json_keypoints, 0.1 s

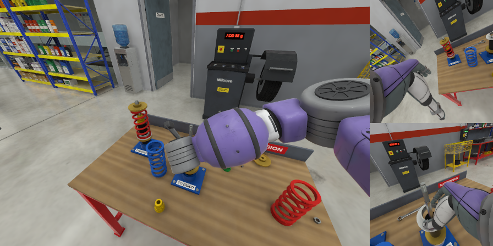R 554 -23 231, 59 30 -75, 45 -89 0, 32, tips 15 15 124, 15 78 125, 6 46 62, -10 43 55. L 348 425 425, 0 0 -100, -100 0 0, 96, tips 15 12 123, 21 -106 124, 4 -106 125, -13 -107 122. Base. Head 0 36. Camera 177 0 603, 81 0 -58, 0 -100 0
{"right": {"points": [483.5, -59.2, 320.7, 542.2, 0.3, 230.7, 565.8, -46.2, 230.5], "thumb": [14.6, 14.7, 124.3], "index": [14.8, 78.2, 125.1], "middle": [6.0, 45.6, 62.5], "ring": [-10.0, 43.2, 55.4]}, "left": {"points": [348.1, 425.1, 545.4, 290.1, 425.2, 425.4, 406.1, 425.1, 425.4], "thumb": [15.0, 12.0, 123.1], "index": [21.1, -105.6, 124.2], "middle": [4.0, -106.2, 125.3], "ring": [-12.6, -106.9, 121.5]}, "base": [0.0, 0.0, 0.000], "head": [0.001, 0.621]}

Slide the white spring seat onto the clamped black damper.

{"right": {"points": [483.0, -59.1, 311.9, 545.2, -6.4, 222.0, 561.8, -39.1, 221.8], "thumb": [15.3, 29.7, 122.3], "index": [16.7, 63.7, 123.1], "middle": [6.0, 45.6, 62.4], "ring": [-10.0, 43.3, 55.3]}, "left": {"points": [348.0, 425.1, 545.4, 289.9, 425.2, 425.4, 405.9, 425.1, 425.4]}, "base": [-0.2, -0.2, 0.000], "head": [0.002, 0.621]}
